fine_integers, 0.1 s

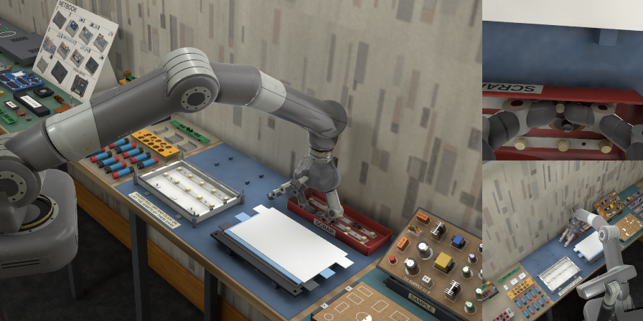R 749 83 9, 0 0 -100, -48 88 0, 7, tips 0 -19 158, 30 125 157, 0 11 160, -30 125 157. Base. Camera 222 -1080 899, 23 83 -50, 97 -25 3
74864,8334,945,-7726,30444,-11,676,0,-1862,15772,3034,12495,15680,0,1145,16011,-3034,12491,15684,0,0,0

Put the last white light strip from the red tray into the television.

74843,8236,633,-7725,30471,-4,0,0,-1548,15679,3034,11795,16280,0,964,15913,-3034,11791,16284,11,0,0
